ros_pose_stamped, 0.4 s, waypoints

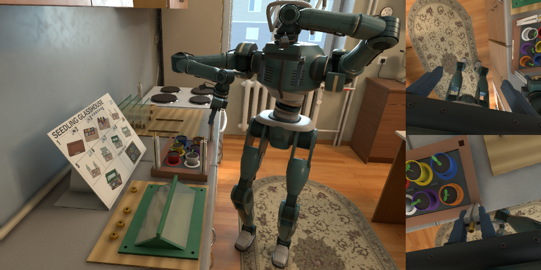R 340 -242 138, 10 -24 -97, -93 -37 0, 21. L 413 53 378, 0 0 -100, 0 -100 0, 110. Base. Camera 1346 277 596, -79 -44 -42, -50 87 2
right_pose: {position: {x: 0.3404, y: -0.2424, z: 0.1384}, orientation: {x: 0.820, y: -0.557, z: 0.109, w: 0.072}}
right_gripper: {position: 0.0214}
left_pose: {position: {x: 0.4135, y: 0.0531, z: 0.3779}, orientation: {x: 1.000, y: 0.001, z: 0.000, w: 0.000}}
left_gripper: {position: 0.1100}
base: {forward: 0.0000, left: 0.0000, turn_left: 0.000}

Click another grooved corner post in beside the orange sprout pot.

right_pose: {position: {x: 0.3407, y: -0.2435, z: 0.1420}, orientation: {x: 0.820, y: -0.557, z: 0.109, w: 0.072}}
right_gripper: {position: 0.0444}
left_pose: {position: {x: 0.4135, y: 0.0531, z: 0.3777}, orientation: {x: 1.000, y: 0.001, z: 0.000, w: 0.000}}
base: {forward: 0.0000, left: 0.0001, turn_left: 0.000}
